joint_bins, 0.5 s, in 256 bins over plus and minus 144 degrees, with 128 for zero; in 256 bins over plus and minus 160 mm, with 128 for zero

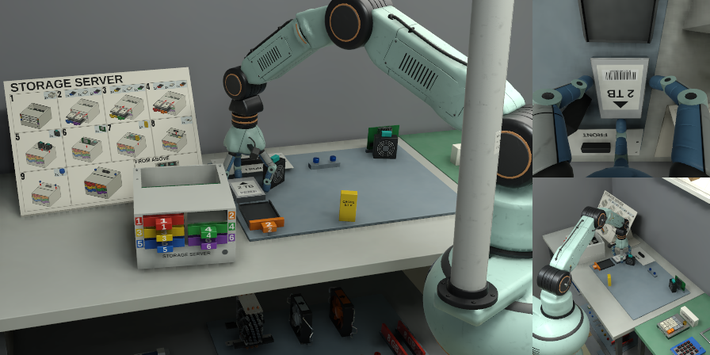R joints -6 56 68 -1 51 -29, 625 69 27, 0 0 -100, 82 57 0, 90, tips 0 -53 147, 46 26 147, -46 26 147. Torso joints 317. Base. Camera -543 1053 763, 67 -61 -43, -66 -75 2

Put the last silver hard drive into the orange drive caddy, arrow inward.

128 128 128 128 128 128 143 128 132 128 124 126 129 131 127 128 128 128 128 128
